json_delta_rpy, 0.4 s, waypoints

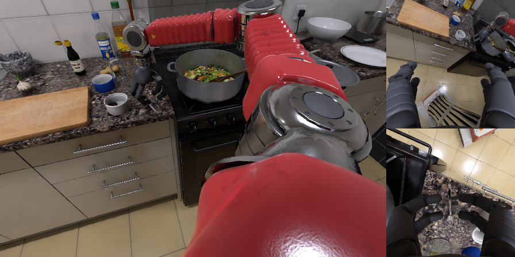R 474 -514 56, 0 -1 -100, 37 93 0, 28, tips 18 -22 130, 18 21 130, -18 22 131, -18 -22 130. L 426 5 299, 31 -68 -67, -63 -67 40, 126, tips 18 74 147, 18 -74 147, -18 -74 147, -18 74 147. Camera 63 -72 493, 33 -62 -71, -88 -47 0

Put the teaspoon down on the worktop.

{"right": {"position": {"x": -46.2, "y": 25.3, "z": 61.5}, "rotation": {"roll": 0.1, "pitch": 0.2, "yaw": 0.0}, "thumb": {"thumb_x": 0.0, "thumb_y": -0.8, "thumb_z": 0.0}, "index": {"index_x": 0.0, "index_y": 0.1, "index_z": -0.1}, "middle": {"middle_x": 0.0, "middle_y": -0.3, "middle_z": 0.1}, "ring": {"ring_x": 0.0, "ring_y": -0.1, "ring_z": -0.1}}, "left": {"position": {"x": -0.2, "y": 0.0, "z": 0.0}}}
